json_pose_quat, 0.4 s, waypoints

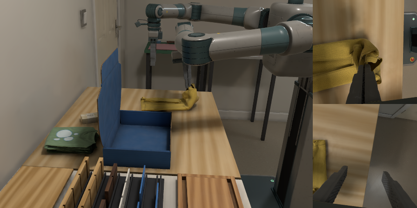R 668 -196 165, 0 0 -100, 0 -100 0, 79. L 488 6 107, -13 -1 -99, -99 -9 13, 2. Base. Camera 581 1382 557, 4 -93 -37, -100 -5 3
{"right": {"position": [0.668, -0.196, 0.165], "rotation": [0.002, 1.000, 0.000, -0.001], "gripper": 0.079}, "left": {"position": [0.488, 0.006, 0.107], "rotation": [0.046, 0.737, -0.673, -0.044], "gripper": 0.002}, "base": [0.000, 0.000, 0.000]}

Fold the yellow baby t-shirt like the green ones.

{"right": {"position": [0.668, -0.196, 0.166], "rotation": [-0.004, 1.000, 0.000, 0.000]}, "left": {"position": [0.524, 0.010, 0.136], "rotation": [0.062, 0.735, -0.672, -0.059], "gripper": 0.001}}
